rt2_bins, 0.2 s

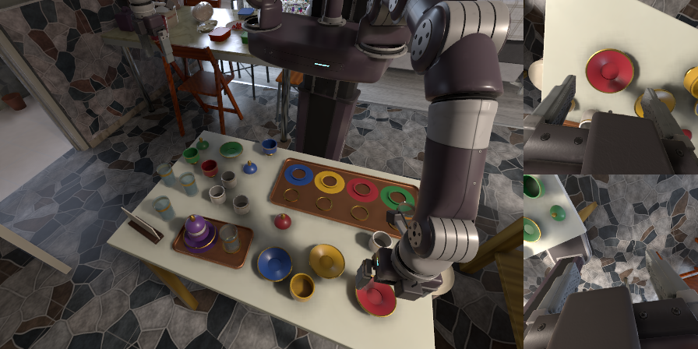R 278 -473 1099, 0 0 -100, 0 -100 0, 94. L 523 421 892, -1 0 -100, 37 -93 0, 94. Base. Camera 794 314 1433, -54 -40 -74, -56 83 -4

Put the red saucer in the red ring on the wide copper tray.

0 128 128 128 128 128 128 0 128 128 128 128 128 128 0 128 128 128
